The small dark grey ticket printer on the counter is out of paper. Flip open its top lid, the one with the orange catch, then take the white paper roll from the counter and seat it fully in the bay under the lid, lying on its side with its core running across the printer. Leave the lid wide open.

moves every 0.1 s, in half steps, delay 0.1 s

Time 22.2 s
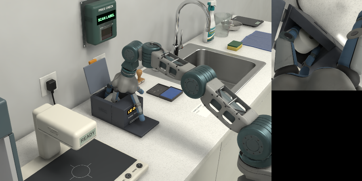C529 R483691558478597511570523433160t500419659i629500633m500626636r503500648e553637506

Rt500494497
Rt500493497r501500500
Rt500492498r503500499
Rt500493499r505500497
Rt500497501r506500496
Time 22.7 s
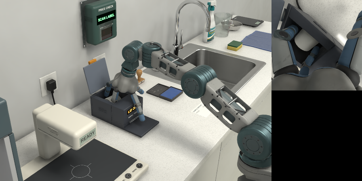C529 R483691557478597511570523433160t500415656i629500633m500626636r501500650e553637506

Rt500499502r506500495
hold
Rr502500498
Rt500497499r499500501
R500500500
R500492500500500503500
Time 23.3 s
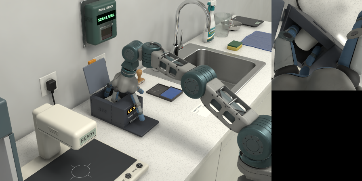C529 R483691557478597511570524433160t500416659i629500633m500626636r505500646e553637506

R500478497501500507500
R501460496503498511500
R501446496504496516500t500499498r496500503
R504432499503494517500t500496496r494500504
R510424496504494516500t500499497r496500503
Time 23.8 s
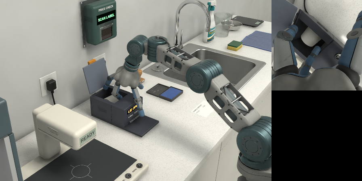C529 R483682557469594513569532435160t500414658i629500633m500626636r503500648e557631504

R517420491503498511500t500501500r499500500
R517434486503500506500t500502502r502500499
R511466494
Rt500501501r502500499
hold
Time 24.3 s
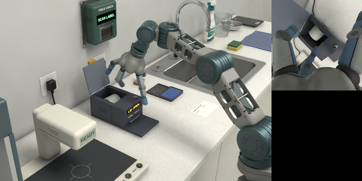C529 R486667555462591515567538437160t500414657i629500633m500626636r501500649e563621502

R501496499
R504482496501498501500
R514470491501496501500
R534456477500496503500
R549448465
